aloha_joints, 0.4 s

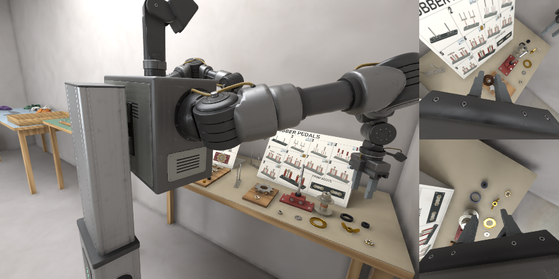R joints 112 41 -131 76 -68 22 -18, 588 -445 152, 0 0 -100, -61 -79 0, 51. L joints 112 11 -106 105 -48 -11 -40, 570 -46 259, 44 -44 -79, -71 -70 0, 24. Torso joints 774. Base. Camera -235 -571 488, 64 72 -27, 76 -65 5
[1.961, 0.196, -1.852, 1.834, -0.843, -0.196, -0.703, 0.21, 1.948, 0.712, -2.284, 1.332, -1.185, 0.378, -0.321, 0.46, 0.774, 0.000, 0.000, 0.000]

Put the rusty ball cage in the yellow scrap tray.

[2.009, 0.431, -1.905, 2.071, -0.960, -0.316, -0.476, 0.12, 1.951, 0.712, -2.284, 1.334, -1.187, 0.378, -0.320, 0.46, 0.773, 0.000, 0.000, 0.000]
